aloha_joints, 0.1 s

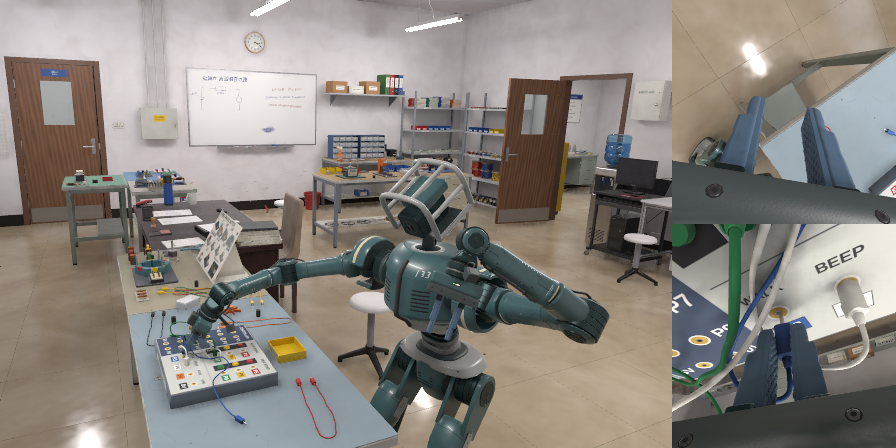R joints 63 57 -62 76 -130 68 -130, 613 -476 80, 48 -27 -83, 50 87 1, 12. L joints 131 73 -87 116 -78 104 -102, 390 330 376, 44 0 -90, 50 -83 25, 30. Torso joints 351. Base. Camera 1218 936 846, -64 -74 -23, -76 65 2
[2.281, 1.277, -1.511, 2.024, -1.364, 1.807, -1.778, 0.27, 1.101, 0.996, -1.079, 1.324, -2.261, 1.182, -2.271, 0.11, 0.351, 0.000, 0.000, 0.000]

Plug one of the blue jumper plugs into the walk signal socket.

[2.281, 1.276, -1.511, 2.023, -1.364, 1.807, -1.779, 0.27, 1.098, 1.002, -1.078, 1.330, -2.260, 1.182, -2.268, 0.00, 0.351, 0.000, 0.000, 0.000]
